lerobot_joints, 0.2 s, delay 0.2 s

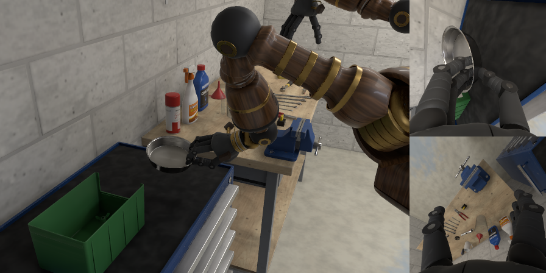R joints 111 -22 5 9 -115 -66, 666 26 388, 0 0 -100, 0 100 0, 126, tips 0 -75 145, 23 74 147, 0 74 147, -23 74 147. L joints -43 131 133 -155 75 -15, 494 494 99, 57 62 -53, -12 -58 -81, 0, tips 0 8 144, 23 -13 146, 0 -6 147, -23 -12 146. Torso joints 806. Camera -407 861 639, 83 -36 -43, -40 -92 2
{"right_j1.pos": 111.3, "right_j2.pos": -22.0, "right_j3.pos": 4.9, "right_j4.pos": 8.6, "right_j5.pos": -114.6, "right_j6.pos": -65.8, "right_grip.pos": 100, "right_thumb_x.pos": 0.0, "right_thumb_y.pos": -75.3, "right_thumb_z.pos": 145.1, "right_index_x.pos": 23.0, "right_index_y.pos": 73.6, "right_index_z.pos": 146.7, "right_middle_x.pos": 0.0, "right_middle_y.pos": 73.6, "right_middle_z.pos": 146.7, "right_ring_x.pos": -23.0, "right_ring_y.pos": 73.6, "right_ring_z.pos": 146.7, "left_j1.pos": -42.7, "left_j2.pos": 131.2, "left_j3.pos": 132.8, "left_j4.pos": -154.8, "left_j5.pos": 75.0, "left_j6.pos": -14.9, "left_grip.pos": 0, "left_thumb_x.pos": 0.0, "left_thumb_y.pos": 7.9, "left_thumb_z.pos": 143.6, "left_index_x.pos": 23.0, "left_index_y.pos": -12.5, "left_index_z.pos": 146.1, "left_middle_x.pos": 0.0, "left_middle_y.pos": -6.4, "left_middle_z.pos": 147.3, "left_ring_x.pos": -23.0, "left_ring_y.pos": -11.7, "left_ring_z.pos": 146.3, "t1.pos": 805.6}

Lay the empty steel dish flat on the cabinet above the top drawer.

{"right_j1.pos": 110.8, "right_j2.pos": -21.9, "right_j3.pos": 6.0, "right_j4.pos": 8.4, "right_j5.pos": -115.2, "right_j6.pos": -65.7, "right_grip.pos": 100, "right_thumb_x.pos": 0.0, "right_thumb_y.pos": -75.3, "right_thumb_z.pos": 145.1, "right_index_x.pos": 23.0, "right_index_y.pos": 73.6, "right_index_z.pos": 146.8, "right_middle_x.pos": 0.0, "right_middle_y.pos": 73.6, "right_middle_z.pos": 146.8, "right_ring_x.pos": -23.0, "right_ring_y.pos": 73.6, "right_ring_z.pos": 146.8, "left_j1.pos": -47.8, "left_j2.pos": 139.0, "left_j3.pos": 133.0, "left_j4.pos": -155.3, "left_j5.pos": 70.6, "left_j6.pos": -21.2, "left_grip.pos": 0, "left_thumb_x.pos": 0.0, "left_thumb_y.pos": -8.8, "left_thumb_z.pos": 135.1, "left_index_x.pos": 23.0, "left_index_y.pos": 1.5, "left_index_z.pos": 139.8, "left_middle_x.pos": 0.0, "left_middle_y.pos": 11.5, "left_middle_z.pos": 138.3, "left_ring_x.pos": -23.0, "left_ring_y.pos": -3.2, "left_ring_z.pos": 142.5, "t1.pos": 805.7}
